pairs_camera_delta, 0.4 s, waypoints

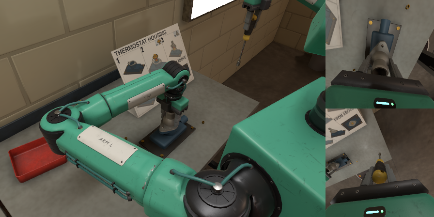R 352 -333 955, -6 74 67, 83 -34 45, 33. L 28 42 909, -6 73 68, 76 48 -45, 52. Base. Camera 738, 6 -74 -67

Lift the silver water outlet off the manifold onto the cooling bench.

R: position x=+0 y=+0 z=-1 grip=-10 | L: position x=-2 y=-25 z=-29 rotation rx=+0.1 ry=-0.6 rz=-0.6 grip=-10 | base forward=+0 left=+0 turn_left=+0.0
